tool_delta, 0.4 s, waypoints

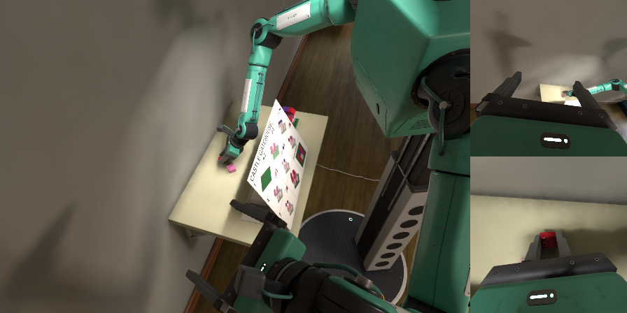R -148 1041 913, -59 81 5, 8 0 100, 31. L -62 430 212, -70 34 63, 55 -30 78, 110. Base. Camera 1065, -6 75 66, 100 8 0

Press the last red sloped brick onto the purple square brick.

R520550467500500500488 L500500500500500500500 B500500500
